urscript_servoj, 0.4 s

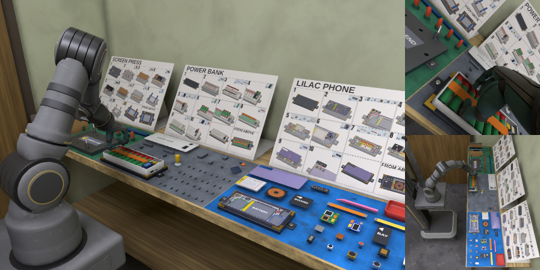R joints 5 30 51 113 -81 43 101, 454 255 45, 0 5 -100, 100 -3 0, 15, tips 14 20 91, 14 58 92, 6 37 62. Torso joints 488. Base. Camera -184 -594 494, 74 57 -37, 60 -80 -2
servoj([0.0796, 0.5228, 0.8857, 1.9752, -1.4092, 0.7460, 1.7616])
rq_move(209)
set_thumb([0.014, 0.020, 0.091])
set_index([0.014, 0.058, 0.092])
set_middle([0.006, 0.037, 0.062])
set_torso([0.488])
set_base([0.000, 0.000, 0.0000])

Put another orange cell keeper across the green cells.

servoj([0.0804, 0.5230, 0.8866, 1.9744, -1.4082, 0.7467, 1.7602])
rq_move(97)
set_thumb([0.015, -0.001, 0.104])
set_index([0.015, 0.081, 0.105])
set_middle([0.003, 0.058, 0.098])
